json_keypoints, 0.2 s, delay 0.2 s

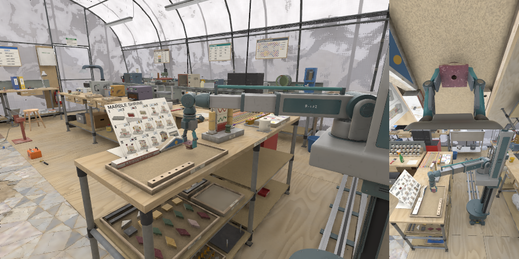R 681 334 929, 0 0 -100, -100 -2 0, 53. Base. Camera -16 1086 1294, 64 -72 -27, -75 -66 0
{"arm": {"points": [680.4, 333.7, 1049.4, 717.2, 334.4, 929.6, 644.3, 333.3, 929.3]}, "base": [0.0, 0.0, 0.000]}

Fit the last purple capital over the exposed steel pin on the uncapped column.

{"arm": {"points": [705.5, 244.2, 1118.6, 737.2, 244.1, 998.6, 674.1, 244.8, 998.5]}}
